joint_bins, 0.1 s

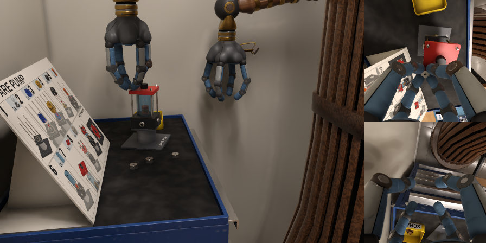R joints -9 -44 15 121 10 -78 -61, 200 -329 104, 0 0 -100, 54 84 0, 62, tips 0 -40 179, 41 0 179, -1 41 178, -40 0 179. L joints 4 34 -75 81 33 -91 101, 516 -161 189, 1 0 -100, -85 -53 -1, 14, tips 0 16 178, 16 0 179, 0 -17 179, -17 0 178. Torso joints 844. Base. Camera 490 804 382, -11 -94 -31, -99 13 -2

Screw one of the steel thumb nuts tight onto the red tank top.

128 128 128 128 128 128 128 81 128 128 128 128 128 128 128 128 128 128 128 128 129 135 118 128 138 132 93 0 128 128 128 128 128 128 128 128 128 128 128 128 128 128 128 128
